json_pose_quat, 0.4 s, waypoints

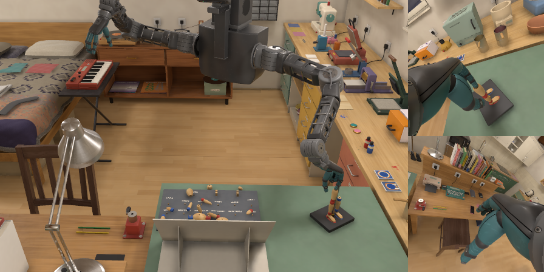R 479 -433 609, 0 0 -100, 100 0 0, 96, tips 15 -12 123, 21 106 124, 4 106 125, -13 107 122. L 400 693 191, 8 6 -99, 77 -64 2, 19, tips 15 -23 125, 15 -71 126, 6 -43 74, -10 -40 66. Base. Camera 1710 885 1186, -73 -45 -52, -52 85 0
{"right": {"position": [0.479, -0.433, 0.609], "rotation": [0.001, -0.707, -0.707, -0.001], "gripper": 0.096, "thumb": [0.015, -0.012, 0.123], "index": [0.021, 0.106, 0.124], "middle": [0.004, 0.106, 0.125], "ring": [-0.013, 0.107, 0.122]}, "left": {"position": [0.400, 0.693, 0.191], "rotation": [0.010, -0.905, -0.423, -0.050], "gripper": 0.019, "thumb": [0.015, -0.023, 0.125], "index": [0.015, -0.071, 0.126], "middle": [0.006, -0.043, 0.074], "ring": [-0.010, -0.040, 0.066]}, "base": [0.000, 0.000, 0.000]}

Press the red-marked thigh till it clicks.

{"right": {"position": [0.478, -0.434, 0.610], "rotation": [0.001, -0.707, -0.707, 0.000]}, "left": {"position": [0.408, 0.674, 0.227], "rotation": [0.004, -0.905, -0.423, -0.049], "gripper": 0.020, "thumb": [0.014, -0.023, 0.125], "index": [0.014, -0.072, 0.126], "middle": [0.007, -0.043, 0.074]}}
